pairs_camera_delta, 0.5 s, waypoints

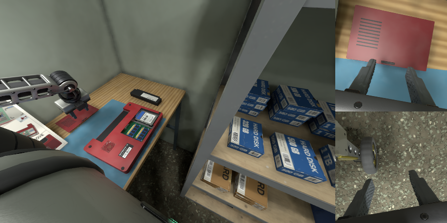R 213 784 431, 12 60 79, 94 19 -28, 60. L -425 3 585, -31 50 81, 51 -63 59, 51. Base. Head 28 47. Camera 1348, 0 -68 -73

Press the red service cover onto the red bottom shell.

R: position x=+0 y=+0 z=+0 | L: position x=-17 y=+4 z=+11 rotation rx=+0.5 ry=-2.1 rz=-1.5 | base forward=+0 left=+0 turn_left=+0.0
